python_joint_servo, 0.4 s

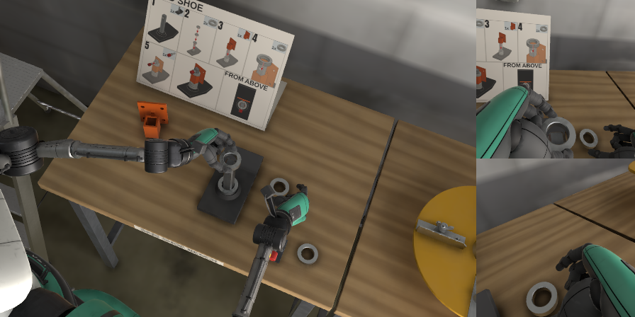R joints 26 35 -25 82 27 -36 76, 645 -263 45, 45 56 -69, 78 -62 0, 51, tips 15 2 125, 15 91 126, 6 44 74, -10 40 66, -21 39 60. L joints 60 12 -65 90 18 -67 106, 575 -129 187, 25 -64 -73, -93 -36 0, 30, tips 16 -15 124, 14 -76 125, 6 -45 63, -10 -43 56, -22 -42 51. Torso joints 333. Base. Camera 48 -449 1344, 41 23 -88, 57 -82 5
right.servo_j([0.458, 0.618, -0.431, 1.424, 0.479, -0.636, 1.319])
right.gripper.move(0.051)
right.move_thumb(0.015, 0.002, 0.125)
right.move_index(0.015, 0.091, 0.126)
right.move_middle(0.006, 0.044, 0.074)
right.move_ring(-0.010, 0.040, 0.066)
right.move_little(-0.021, 0.039, 0.060)
left.servo_j([1.053, 0.202, -1.138, 1.569, 0.306, -1.161, 1.856])
left.gripper.move(0.030)
left.move_thumb(0.016, -0.015, 0.124)
left.move_index(0.014, -0.076, 0.125)
left.move_middle(0.006, -0.045, 0.063)
left.move_ring(-0.010, -0.043, 0.056)
left.move_little(-0.022, -0.042, 0.051)
torso.move(0.333)
base.move(0.000, 0.000, 0.000)

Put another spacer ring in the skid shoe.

right.servo_j([0.459, 0.617, -0.431, 1.422, 0.479, -0.636, 1.319])
right.gripper.move(0.052)
right.move_thumb(0.015, 0.001, 0.125)
right.move_index(0.015, 0.092, 0.126)
right.move_little(-0.021, 0.039, 0.059)
left.servo_j([0.996, 0.201, -1.162, 1.531, 0.245, -1.092, 1.878])
left.gripper.move(0.015)
left.move_thumb(0.018, -0.042, 0.118)
left.move_index(0.018, -0.048, 0.118)
left.move_ring(-0.011, -0.043, 0.056)
left.move_little(-0.021, -0.041, 0.051)
